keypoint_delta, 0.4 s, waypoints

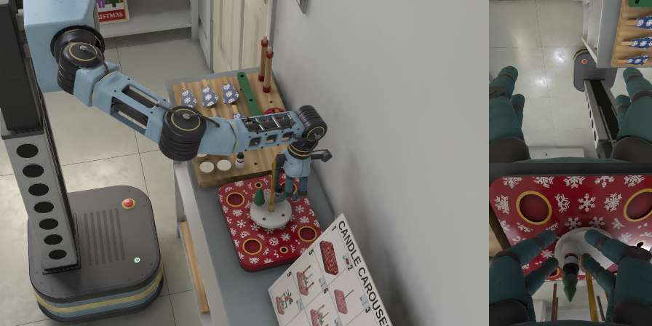R 154 1385 1102, -17 98 -10, 29 -4 -96, 31, tips 19 -24 131, 19 23 131, -19 23 131, -19 -23 131. L -112 1155 1722, 0 100 0, 23 0 -97, 112, tips 19 66 131, 19 -66 131, -19 -66 131, -19 66 131. Base. Camera 1475, 3 76 65, 100 -4 0

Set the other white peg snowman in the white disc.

R497456504500500497496500505t500500500i500500500m500500500r500500500 L500500500500500500500500500 B500500500
